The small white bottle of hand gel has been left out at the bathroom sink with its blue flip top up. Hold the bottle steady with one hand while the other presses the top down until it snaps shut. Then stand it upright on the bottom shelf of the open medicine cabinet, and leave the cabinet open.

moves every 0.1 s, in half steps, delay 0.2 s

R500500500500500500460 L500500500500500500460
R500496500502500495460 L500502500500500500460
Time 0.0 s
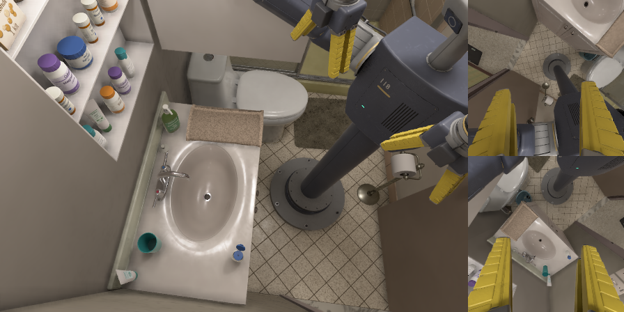C566 R552619369500600500552500415110e503602426 L597630299500600500447500585110e641604233

R499492498503500487460e498504505 L497502499500500500460
R498488496505502478460e498504510 L497504499
R498484496507502470466e499504516 L496504500
R499482494509502464500e493514508 L496506500500498500460
R498484492508502462500e484528495 L493506499500498500460
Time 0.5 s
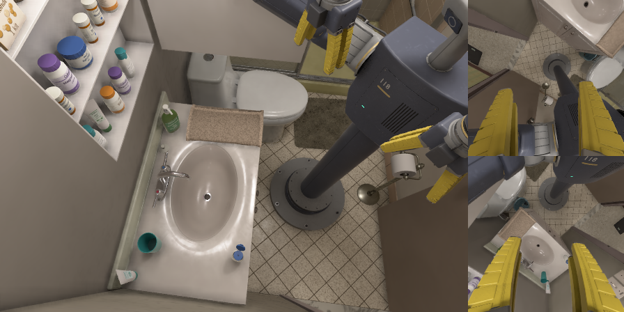C566 R552617368515599503551495414072e503602428 L597631299500600500447500585094e641605233

R498488487507504461500e477542485 L492510497500498500460
R497492486507506461500 L490512498500498500460
R498496483507506461500 L488514499499496498460
R497500481507508461500 L488514499499496498460
R496506478507508461500 L486516498
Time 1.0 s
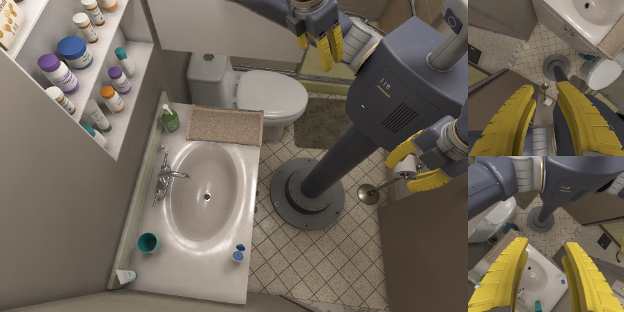C566 R552614365548588508544484412064e498613425 L595634299500600500445500584027e639606233

R496508475508510462500 L485518496500498500500
R496514470506510463500 L480520496500496500500
R496516469505512462500 L480522496500494500500
R495522467505514462500e479578495 L479522497498494501500
R494526465506516463500 L478524495
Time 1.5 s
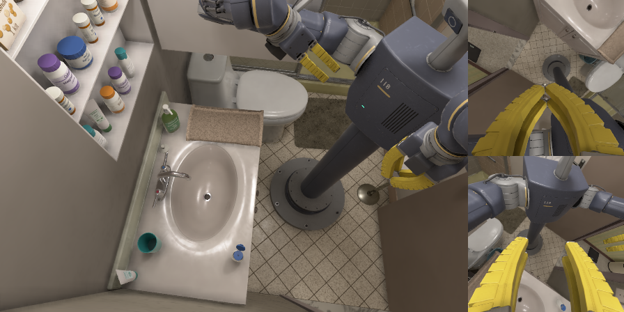C566 R551616358575566507530477407064e492629421 L590638298501600500442501582000e636609232

R494532461505518464500 L478524495499496498500
R495536458505518464500 L476526496499494498500
R493542454504520467500 L474524497500494500500
R491546451504522467500 L476524496500494500500
R490550449505524469500 L477524494500494500500
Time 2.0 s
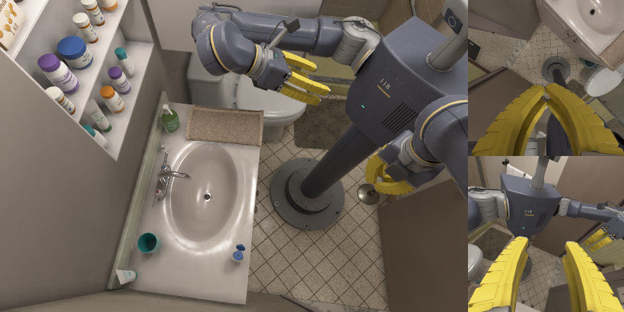C566 R549625348592539497507475403064e488648422 L584645297502600499439502579000e632612232

R491556446505526469500e500566522 L475524495
R490560445504528471500 L476524496500496500500
R489564443505528473500 L476524496500494500500
R489568438504530476500 L475524495500494500500
R488572436504532476500 L475524495500494500500
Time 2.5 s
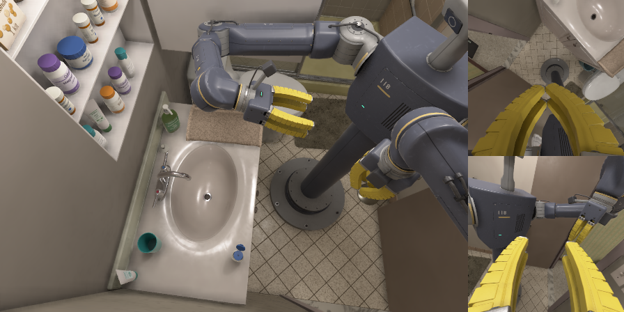C566 R547640334596514476479481404064e489666427 L578651296502600499435503576000e628616232

R489576438505536478500 L476522496
R487578437504536482500e513558522 L475522495500496500500
R487580437505536484500e512550519 L475522495500494500500
R486580436506538486500 L475524495500494500500
R487582437505540488500 L473524495498496501500
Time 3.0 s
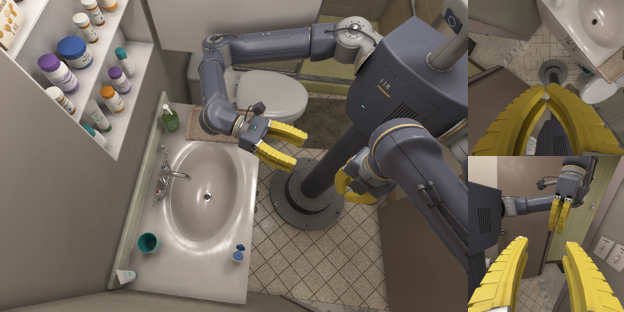C566 R544659317586498449449491414064e491682431 L571657295503600499432503573000e624620232

R488580439506540490500 L475524495498496501500e483522502
R487578442507540492500 L475522495501494502500e485522501
R488576444508540494500 L475522495501494502500e487520500
R487574446507540496500 L475522495500496500500
R488572448508540498500 L475522495500496500500
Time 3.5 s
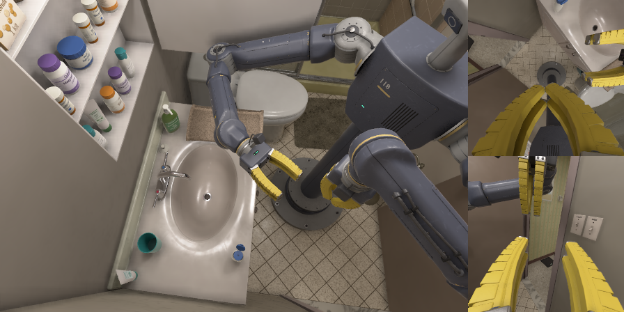C566 R540680301563494423422502437064e495694432 L565663294503600499428502570000e620625233

R486570449508540498500 L473522495500494500500
R489566452508540498500 L475522495500494500500
R487564455509540500500 L473524495500496500500
R486560458510538502500e484464459 L474524493501496502500
R487558460512538501500e488472448 L474522493501494502500
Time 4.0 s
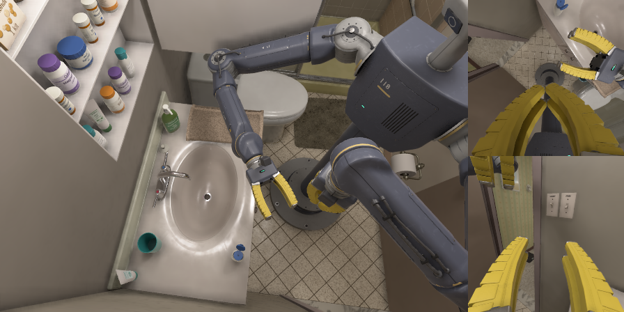C566 R537698289533499405406507468064e495695428 L558669292503600499425503567000e616628234

R488556463512540501500e494486443 L475522495
R488554466510540502500 L473522495500496500500
R487550469510540502500 L473522495500494500500
R488548470510540502500 L475522495
R488544472513540503500 L475522495501496502500
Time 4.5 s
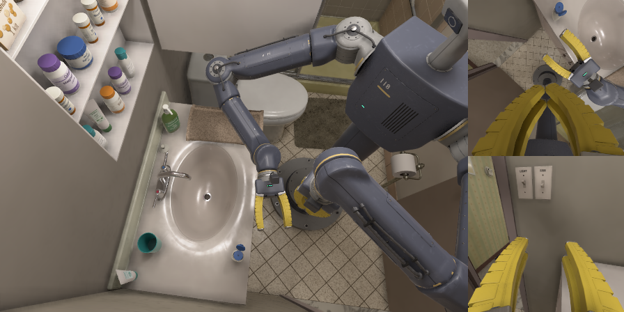C566 R533712279499508400400508502064e495695414 L551675291503600500422503563000e613632235

R489542474510540502500 L475522495499494503500
R488538477510540502500 L474522493
R489536479509540500500 L475522495500496500500
R490534480509540500500 L475522495500496500500
R488532481507542501500 L478520495500494500500
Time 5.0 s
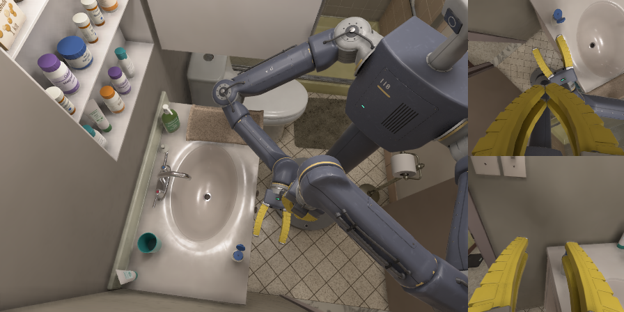C566 R531723273465516408407506536064e502707398 L544680289503600500420502560000e609636236

R489528483507542501500e561566438 L480518496
R490526485506540499500 L482516496501496502500
R489524487506540499500 L482514496
R488524490506542499500 L485512496
R489520492506542499500 L487512497500498500500
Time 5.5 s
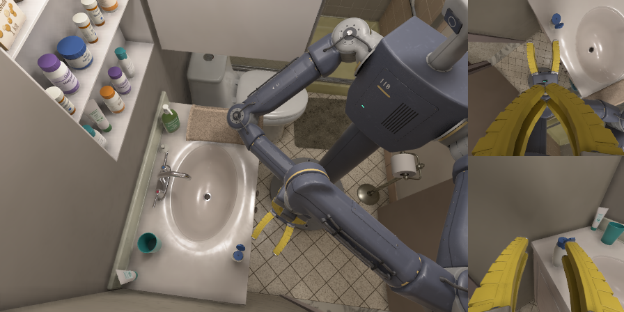C566 R528731269436522426425502566064e517724384 L539685288503600501418502557000e607639238

R489518492504542498500 L489512496500496500500
R490518494504542498500 L490510498
R491516496504542498500 L493506499
R492514497501542497500 L495504498e496512500
R492510497499536498500 L495502498e497512499
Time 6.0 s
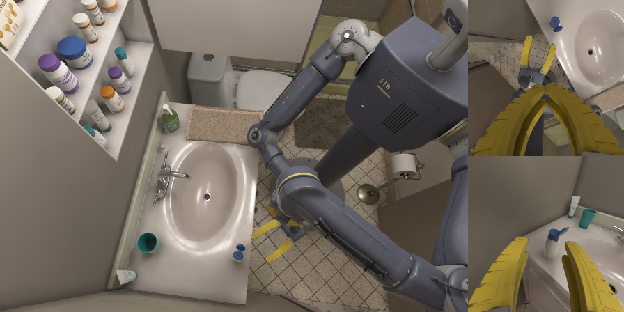C566 R525736268415526455453500588064e539736370 L536688288503600501417502555000e605640238

R495508498499528498500 L496504500e498506501
R496504500502516499500 L498502501500498500500
R498500501500508500500
R498500501500502500500
R500500500
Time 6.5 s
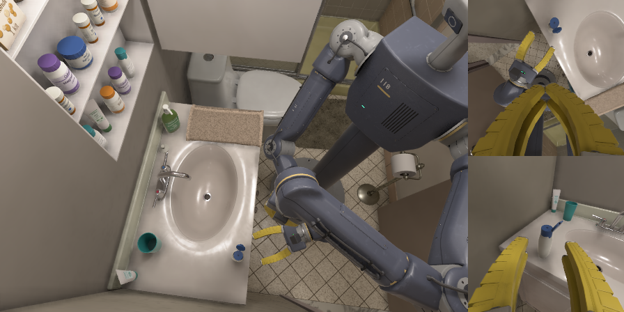C566 R524738267407527474473500596064e551739362 L536688287503600501416502554000e604642239

hold
R497504499500502500500 L496502500
R495510498500506500500 L493506499
R487522496500512500500 L485514496501498502500
R476534492500518500500 L477522494501494502500
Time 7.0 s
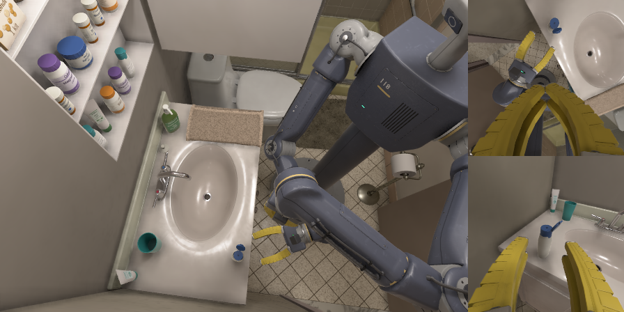C566 R524738267407528476475500597064e552739362 L535689287503600501416502554000e604642239

R465544488500520500500 L464532491500492500500
R456546484500520500500 L454540489500490500500
R449540483500516500500 L447550488501490502500
R443532484499512498500e489468470 L445556487502488504500
R447524488499506498500 L445560487501486502500
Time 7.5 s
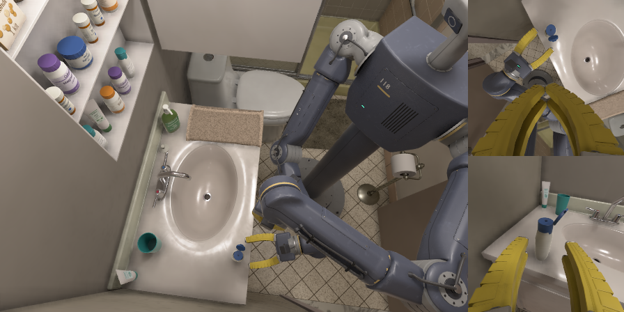C566 R514749264404527492491500600064e556736354 L525698285502600502412501548000e599648242

R455518491500502500463 L445562489501488502500
R469512495500500500500 L452562488501488502500
R477506498 L460564491502488504500e481550521
R487504500 L470556493502490504500e486548516
L480548496499492503500
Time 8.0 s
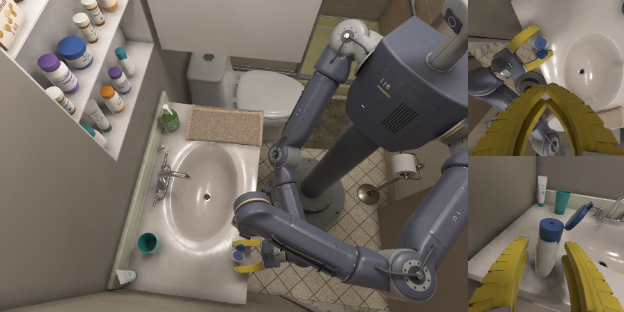C566 R504753262404527495495500600054e553731351 L512714282501600504408500538000e592659248

L487534497
L493524499
L497512499500498500500
R500500500500500500494 L500504500
hold
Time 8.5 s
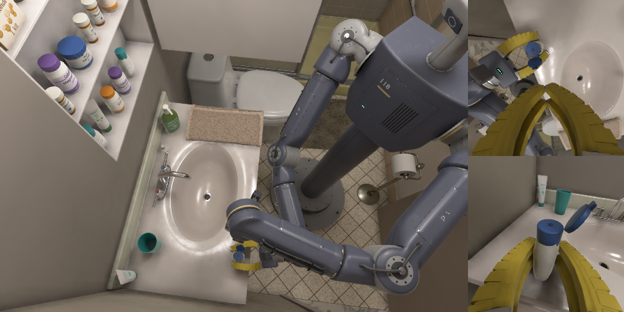C566 R503753262404527495494500600032e552731351 L509722281500600504406499534000e590665251

hold
hold
hold
hold
L499508498
L499518498
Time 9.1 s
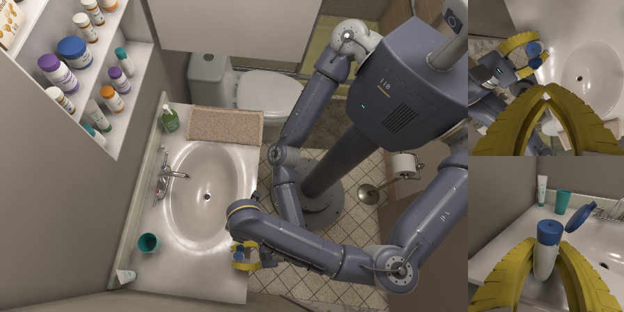C566 R503753262404527495494500600032e552731351 L509722281500600504406499534000e590665250

L498532496500498500500
L498540492500496500500
L496536482
L493522472
L491506469503500501500
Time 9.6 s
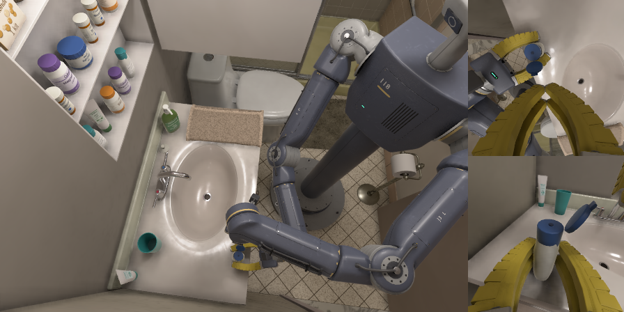C566 R503753262404527495494500600032e552731351 L508730279500600504405499532000e590669251

L490498467
L488496463503500501500
L488500463504500498500
L488508463504500498500
L488516468504500498500
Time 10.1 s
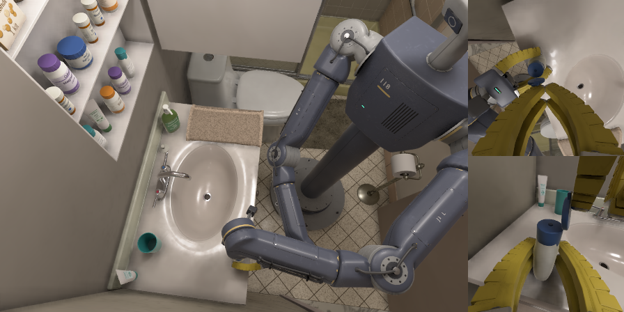C566 R503753262404527495494500600032e552731351 L506730271501600506405499532000e590669251

L493524477
L496526487
L500526496
L499526498e503524501
L502532499
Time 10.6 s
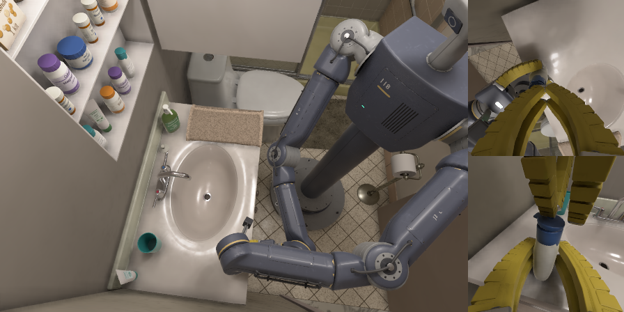C566 R503753262404527495494500600032e552731351 L504735265501600508405499532000e589670253

R500500500 L502536499
L503538501
L503538501
L503536501
L503528501
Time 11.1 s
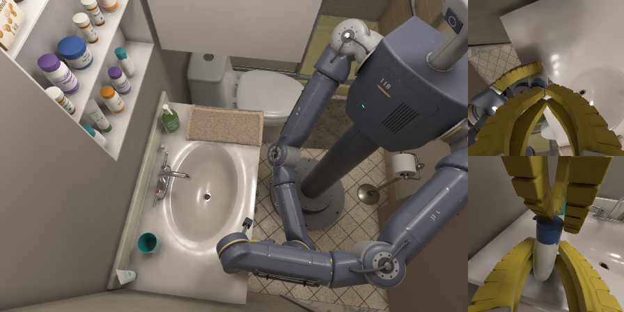C566 R503753262404527495494500600032e552731351 L504737265501600507405499532000e589673254

L503506501
L503482501
L502468504
L501462506
L502470504
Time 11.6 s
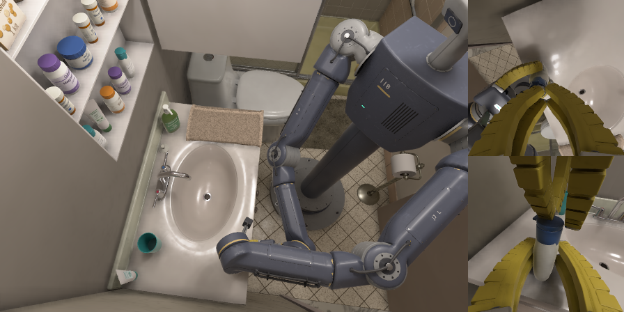C566 R503753262404527495494500600032e552731351 L504734265502600507405499532000e589671253

hold
hold
hold
L500494500
R500498500 L500490500
R501490502 L502480499
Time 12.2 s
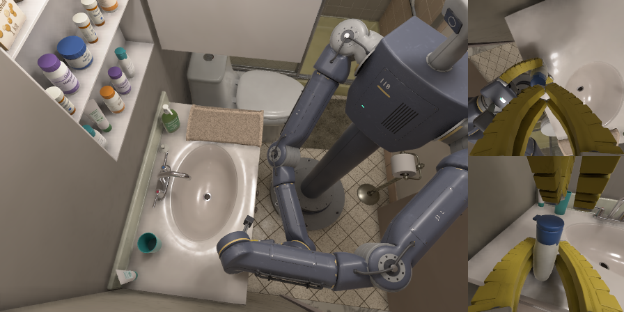C566 R503753262404527495494500600032e552731351 L504730266501600508405499532000e589668252

R503478505500502500500 L504474500
R510458515500504500500 L508462498
R516438528500508500500 L511454499
R522422545500510500500 L514442497
R524414557500514500500 L520436499e515468481
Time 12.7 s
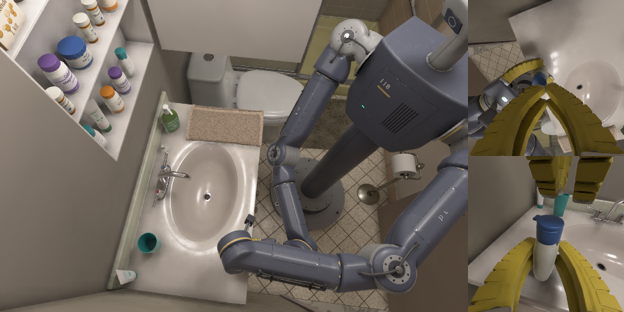C566 R504747264404528496496500600032e552732353 L506724265501600508405499532000e591663250

R525414568501516502500 L523434497
R525414572501516502500 L526436498
R525416577501518502500 L528436497
R524418580501518502500 L530438496500500500540
R520420581501518502500 L530444496
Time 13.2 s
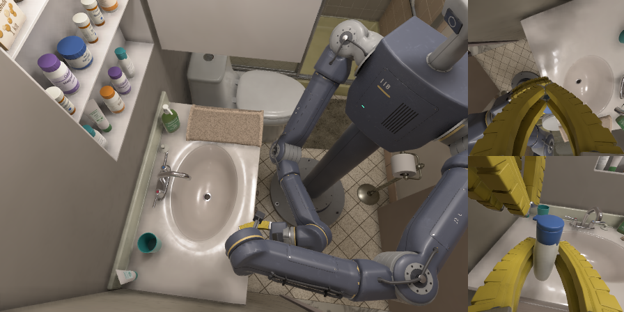C566 R511726280404529506506500600031e558739357 L511707265501600508405498532000e596653245

R518422585501518502500e541516497 L525452496
R514424587501518502500e543514496 L521462496
R512428588501518502500e527508496 L517472498
R508430592501518502500e508502498 L511482499
R504432594501518502500 L507488501
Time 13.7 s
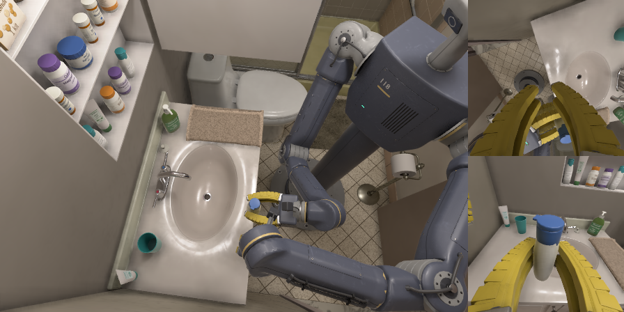C566 R516705302406529519520500598031e567743357 L518694264501600508405498532035e601646241

R500434594503518501500
R496436596503518501500
R491440598501516502500e496496496
R487442600501516502500e496496496
R486446601501516502500e487492497
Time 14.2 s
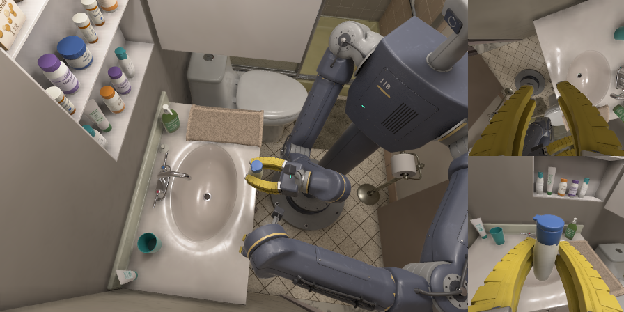C566 R515687329410528533535500594031e566742357 L519692264501600508405498532041e602645240

R479450602501516502500e477490498
R473454603501514502500e471490501
R469458603501514502500e468488503
R463462601501514502500e456486511
R459466601503512501500e448486517
